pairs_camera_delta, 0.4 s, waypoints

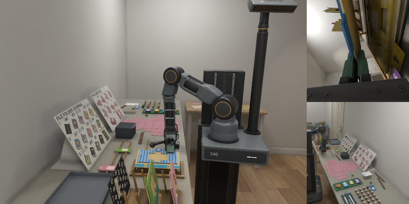R 85 256 1211, -7 38 -92, -1 92 38, 5. Base. Camera 581, 1 -97 -22

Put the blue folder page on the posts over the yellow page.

position x=+0 y=+6 z=-1 rotation rx=+6.0 ry=+0.2 rz=-0.2 grip=-5
